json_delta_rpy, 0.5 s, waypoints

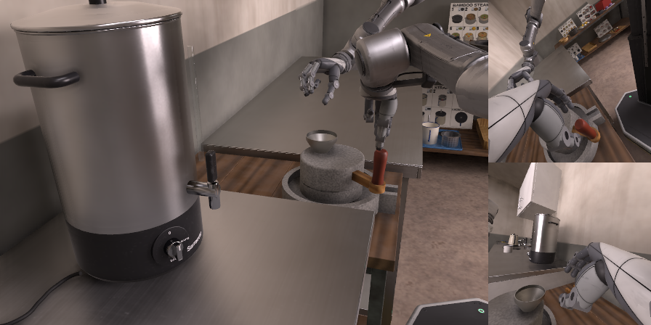R 474 -299 1027, 36 64 -68, 83 11 55, 42, tips 14 21 134, 26 80 136, 6 80 135, -11 44 71. L 410 -12 1008, -3 -5 -100, 40 92 -6, 51, tips 13 -17 134, 26 -84 135, 7 -85 135, -11 -44 70. Base. Camera 787 820 1366, -8 -90 -42, -99 11 -5

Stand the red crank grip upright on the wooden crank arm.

{"right": {"position": {"x": -0.1, "y": 0.1, "z": 0.0}, "thumb": {"thumb_x": 0.4, "thumb_y": 0.4, "thumb_z": -0.3}, "index": {"index_x": 0.0, "index_y": 0.2, "index_z": 0.0}, "middle": {"middle_x": 0.0, "middle_y": 0.6, "middle_z": -0.7}, "ring": {"ring_x": 0.0, "ring_y": 0.0, "ring_z": 0.1}}, "left": {"position": {"x": -1.2, "y": 7.4, "z": 51.0}, "rotation": {"roll": 0.0, "pitch": 0.2, "yaw": 0.0}, "grip": 0.50, "thumb": {"thumb_x": 0.4, "thumb_y": 0.5, "thumb_z": 0.0}, "index": {"index_x": 0.0, "index_y": -0.2, "index_z": 0.0}, "middle": {"middle_x": 0.0, "middle_y": -0.3, "middle_z": 0.1}, "ring": {"ring_x": 0.0, "ring_y": 0.1, "ring_z": 0.6}}}
